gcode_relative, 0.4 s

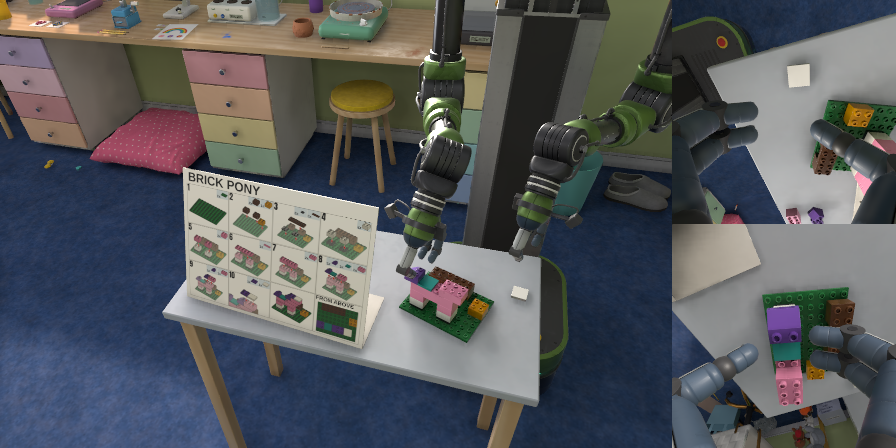R 515 -188 110, 0 0 -100, -94 34 0, 42, tips 0 -30 130, 12 29 131, -12 29 130. L 406 12 104, -1 0 -100, 94 -34 0, 43, tips 0 31 130, 12 -29 131, -12 -29 131. Base. Camera 1244 -96 848, -72 -26 -65, -30 95 -5

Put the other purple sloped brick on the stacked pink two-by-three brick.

T1 G91 G1 X-0.2 Y-0.6 Z10.6 A0.0 B0.0 C0.0 S43.8
T1 M100 (middle) 0.0 -1.2 0.7
T2 G91 G1 X0.0 Y0.0 Z0.0 A0.0 B0.0 C0.0 S43.3
